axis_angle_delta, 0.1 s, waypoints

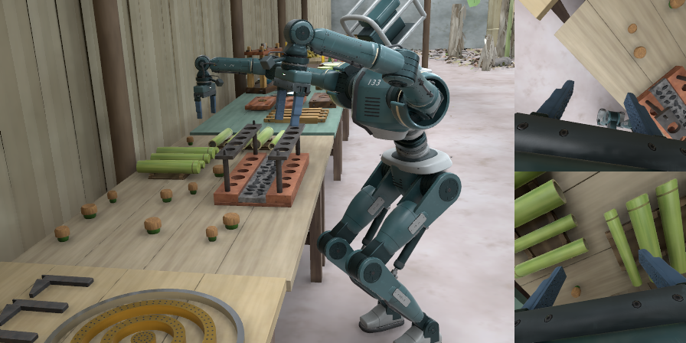R 525 -581 922, 0 0 -100, 71 71 0, 110. L 585 378 1075, 18 -2 -98, 3 -100 2, 77. Base. Camera 1123 1583 1350, -34 -89 -30, -93 37 -5

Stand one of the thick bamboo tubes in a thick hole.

right position: 0.0 0.0 -0.1; rotation: -0.40 -0.47 0.78 0.6
left position: 0.0 0.0 0.0; rotation: 0.31 -0.10 -0.94 0.6
base: -0.3 -5.0 10.6
